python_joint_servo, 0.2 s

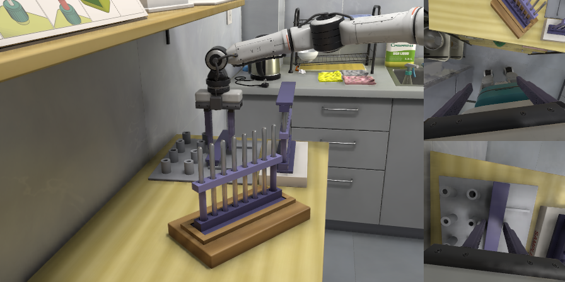R joints 81 49 -96 39 -83 78 -84, 549 -536 35, 0 0 -100, -96 28 0, 51. L joints 121 18 -72 123 -51 94 -68, 210 35 327, 0 0 -100, 0 -100 0, 128. Torso joints 387. Camera 600 650 493, -2 -94 -35, -100 4 -4
right.servo_j([1.418, 0.860, -1.678, 0.682, -1.456, 1.354, -1.474])
right.gripper.move(0.051)
left.servo_j([2.109, 0.310, -1.265, 2.149, -0.885, 1.646, -1.195])
left.gripper.move(0.128)
torso.move(0.387)

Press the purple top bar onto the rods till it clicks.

right.servo_j([1.418, 0.861, -1.678, 0.682, -1.457, 1.353, -1.475])
